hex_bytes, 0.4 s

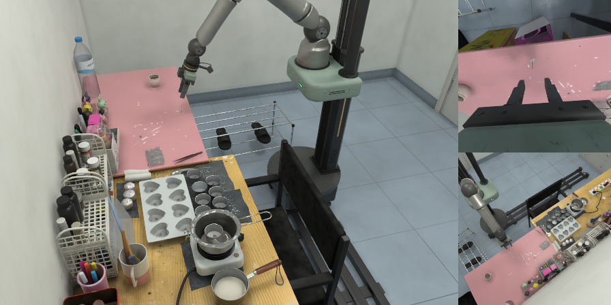R -214 905 1588, -35 93 -8, 23 0 -97, 41. Base. Camera 1011, 0 62 79, 100 0 0

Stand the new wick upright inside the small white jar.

7FE7AA8DC800800800A05800800800
